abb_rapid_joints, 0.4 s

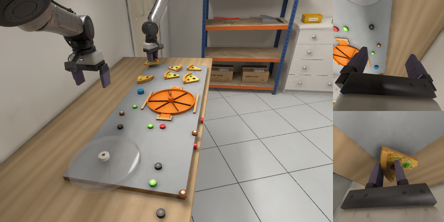R joints 64 54 -123 91 64 -38 -98, 382 -386 62, 0 0 -100, 47 89 0, 30. L joints 64 52 -103 118 58 -69 -18, 375 230 198, 0 0 -100, 100 -3 0, 94. Torso joints 581. Base. Camera -70 800 495, 26 -80 -54, -96 -27 -6
T_ROB_R: MoveAbsJ [64.0,54.5,-123.3,91.0,64.0,-38.0,-98.0], vmax, fine, tool0;
T_ROB_R: g_MoveTo 30.2;
T_ROB_L: MoveAbsJ [63.8,51.9,-103.0,118.0,58.0,-69.3,-17.7], vmax, fine, tool0;
T_ROB_L: g_MoveTo 94.0;
Set_torso [581.3];
Set_base [0.0,0.0,0.0];

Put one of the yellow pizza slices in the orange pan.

T_ROB_R: MoveAbsJ [67.1,57.4,-121.0,107.1,55.7,-48.5,-73.3], vmax, fine, tool0;
T_ROB_R: g_MoveTo 18.7;
T_ROB_L: MoveAbsJ [63.9,52.0,-102.9,118.1,58.1,-69.5,-17.7], vmax, fine, tool0;
Set_torso [580.4];
Set_base [0.1,-0.3,0.0];
